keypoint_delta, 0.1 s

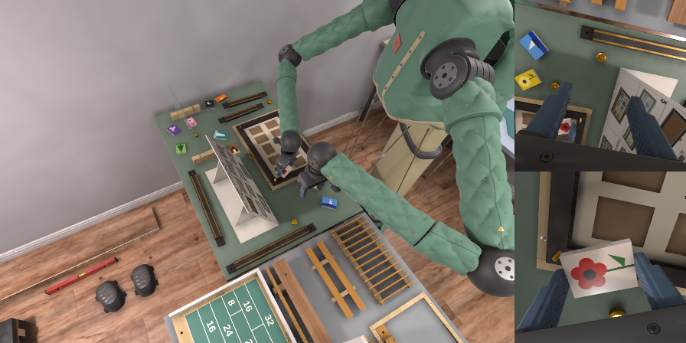R 136 1189 816, -5 100 2, 62 2 78, 67. L 199 935 545, 0 100 0, -90 0 -44, 58. Base. Camera 1267, 0 83 56, 100 -1 0

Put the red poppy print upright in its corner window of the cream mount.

R498515533482499525511502480 L500500500 B500500500
